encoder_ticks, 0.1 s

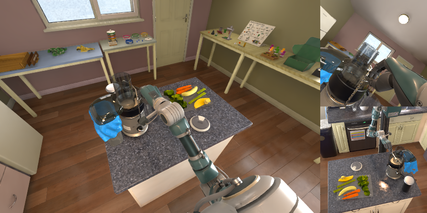R joints 8 19 1 122 16 -46 7, 594 -193 302, 70 9 -70, 70 7 71, 4, tips 15 37 124, 23 55 125, 6 57 126, -10 40 66, -22 39 60. Torso joints 914. Base. Head -28 45. Camera 125 -45 724, 62 -33 -71, -47 -88 0
2138,2259,2054,3437,2233,1523,2123,4,15,37,124,23,55,125,6,57,126,-10,40,66,-22,39,60,914,0,0,2048,1726,2559

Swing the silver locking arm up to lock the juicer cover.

2125,2291,2092,3464,2297,1503,2144,5,15,36,124,25,58,126,6,57,125,-10,40,66,-21,39,59,914,0,0,2049,1726,2559
